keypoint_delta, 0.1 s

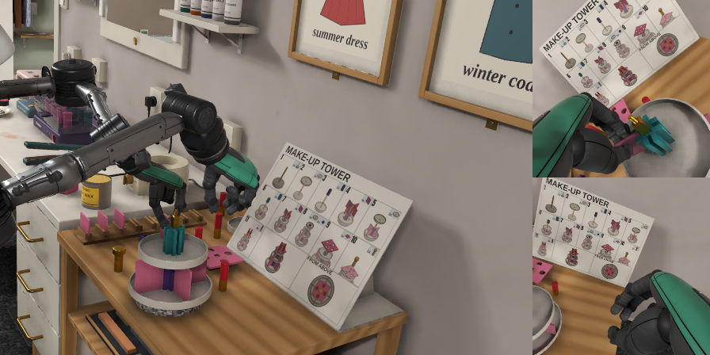R -29 403 1023, -14 95 26, 88 0 48, 13, tips 15 33 124, 24 61 125, 6 61 125, -10 40 66, -22 39 59. L -143 531 1224, 7 100 2, -84 7 -54, 0, tips 15 -39 124, 24 -53 126, 6 -53 125, -10 -43 56, -22 -42 50. Base. Camera 1432, 4 32 95, 99 -11 0

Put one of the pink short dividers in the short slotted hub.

R500500500496500498504500502t501500500i500501500m501500499r500500500l500499500 L499506500501501500501501500t503483494i498509496m499508496r500500500l501501501 B500500500
